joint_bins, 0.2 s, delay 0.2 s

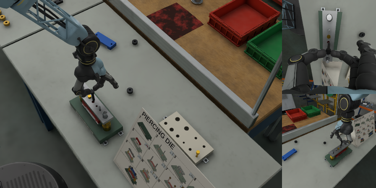R joints 10 23 11 126 -9 34 -3, 562 -7 1047, -3 -2 -100, 98 20 -3, 11, tips 0 -20 158, 30 95 176, 0 14 160, -30 95 176. Torso joints 607. Base. Camera 389 -820 2118, 26 54 -80, 90 -43 0

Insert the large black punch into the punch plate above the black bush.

130 128 130 128 130 128 125 0 128 128 128 128 128 128 128 128 128 128 128 128 128 128 128 128
